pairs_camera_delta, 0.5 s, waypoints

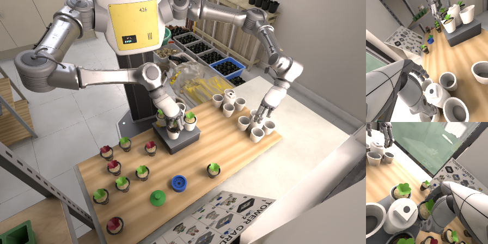R -41 12 809, -3 65 76, 71 55 -45, 41, tips 13 19 134, 26 76 136, 7 76 135, -11 46 61. L 373 -36 921, -3 65 76, 58 -61 54, 75, tips 11 -5 134, 25 -97 136, 7 -97 136, -11 -43 71. Camera 795, 3 -65 -76

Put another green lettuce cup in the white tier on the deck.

R: position x=+0 y=+0 z=+1 grip=+4 thumb thumb_x=+0 thumb_y=-2 thumb_z=+0 index index_x=+0 index_y=+2 index_z=+0 middle middle_x=+0 middle_y=+2 middle_z=+0 ring ring_x=+0 ring_y=-1 ring_z=+1 | L: position x=+0 y=+0 z=+0 rotation rx=+0.0 ry=+0.1 rz=-0.1 grip=+1 thumb thumb_x=+0 thumb_y=+1 thumb_z=+0 index index_x=+0 index_y=+0 index_z=+0 middle middle_x=+0 middle_y=+0 middle_z=+0 ring ring_x=+0 ring_y=+0 ring_z=-1
